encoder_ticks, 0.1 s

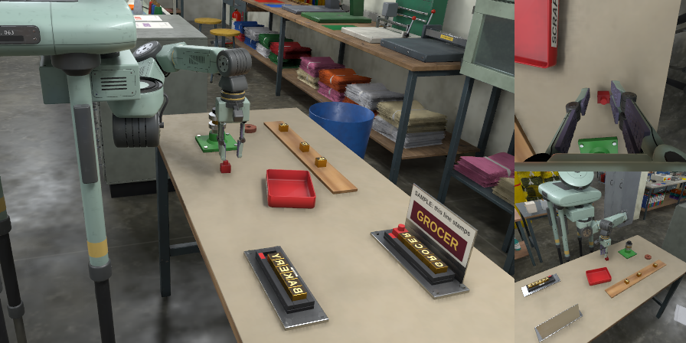R joints -79 100 62 144 61 98 28, 478 20 78, 0 -1 -100, -99 11 0, 35. Torso joints 561. Base. Camera 88 -1181 612, 33 84 -42, 94 -34 5
1145,3185,2753,3682,2744,3158,2365,35,561,0,0,2048

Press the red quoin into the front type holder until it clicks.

1081,3176,2765,3684,2758,3159,2434,35,561,0,0,2048
